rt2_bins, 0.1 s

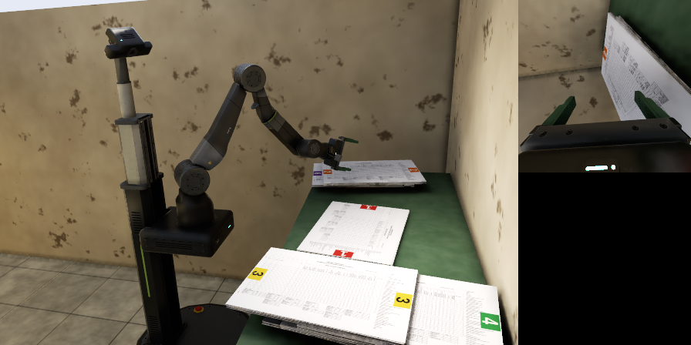R 622 384 997, 67 67 -32, -22 -23 -95, 110. Base. Camera 777 -1440 1562, -28 90 -33, 96 28 -6

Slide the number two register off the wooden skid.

0 133 147 127 127 129 132 0 128 128 128
